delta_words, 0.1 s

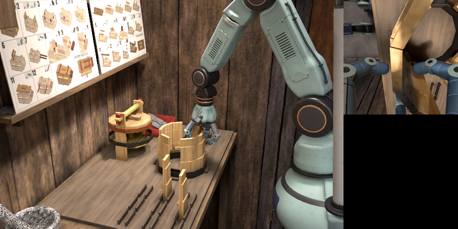R 117 565 1210, 0 100 1, -65 0 76, 43, tips 0 -30 132, 25 15 132, -26 15 133. Base. Camera 675, 0 35 94, 100 0 0

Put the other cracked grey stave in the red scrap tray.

R down 2 tipaway 0 close 8t500507500i495497500m505497500 B500500500
